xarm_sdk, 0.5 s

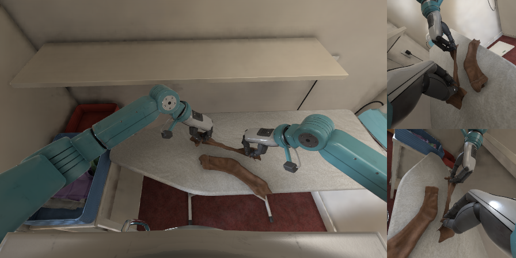R 383 -192 974, 0 0 -100, 63 77 0, 0, tips 16 34 123, 21 47 124, 7 45 124. L 437 -25 974, 0 0 -100, -11 99 0, 0, tips 17 -46 121, 20 -60 126, 4 -53 124. Base. Head 0 54. Camera 101 0 1503, 58 0 -81, 0 -100 0
right.set_servo_cartesian([382.9, -192.4, 974.1, -179.8, -0.2, 140.7])
right.set_gripper_position(0)
right.move_thumb(15.6, 33.9, 123.5)
right.move_index(21.2, 46.7, 124.5)
right.move_middle(6.6, 44.9, 123.9)
left.set_servo_cartesian([436.9, -25.4, 973.8, 179.9, -0.1, -173.4])
left.set_gripper_position(0)
left.move_thumb(16.6, -46.1, 121.4)
left.move_index(20.2, -59.7, 125.7)
left.move_middle(4.2, -52.7, 124.1)
base.move(0.0, 0.0, 0.0)
head.move(-0.1, 54.4)

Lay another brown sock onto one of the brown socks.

right.set_servo_cartesian([354.1, -229.7, 968.5, -179.4, -0.1, 135.5])
right.move_thumb(18.5, 63.9, 110.4)
right.move_index(18.1, 26.6, 113.4)
right.move_middle(4.7, 37.0, 119.2)
left.set_servo_cartesian([428.1, -67.8, 967.4, 179.8, -0.1, -181.2])
left.move_thumb(18.3, -66.5, 111.0)
left.move_index(19.7, -38.1, 116.4)
left.move_middle(4.7, -45.0, 120.2)
base.move(0.0, 0.2, 0.0)
